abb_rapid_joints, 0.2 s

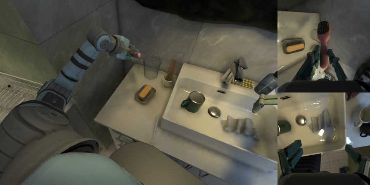R joints 70 0 45 0 -115 0, 553 -212 207, 0 0 -100, 0 -100 0, 120. L joints 23 51 109 49 -78 112, 512 387 246, 74 -5 -67, 67 13 73, 26. Torso joints 404. Camera 82 45 642, 50 37 -78, 59 -81 0
T_ROB_R: MoveAbsJ [69.7,-0.1,45.4,-0.1,-115.2,0.0], vmax, fine, tool0;
T_ROB_R: g_MoveTo 119.9;
T_ROB_L: MoveAbsJ [23.4,50.6,109.2,48.7,-77.9,112.0], vmax, fine, tool0;
T_ROB_L: g_MoveTo 25.6;
Set_torso [403.6];

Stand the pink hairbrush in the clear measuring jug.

T_ROB_R: MoveAbsJ [69.8,0.0,45.4,0.0,-115.2,0.0], vmax, fine, tool0;
T_ROB_L: MoveAbsJ [29.3,47.5,104.9,48.3,-80.4,117.1], vmax, fine, tool0;
T_ROB_L: g_MoveTo 14.6;
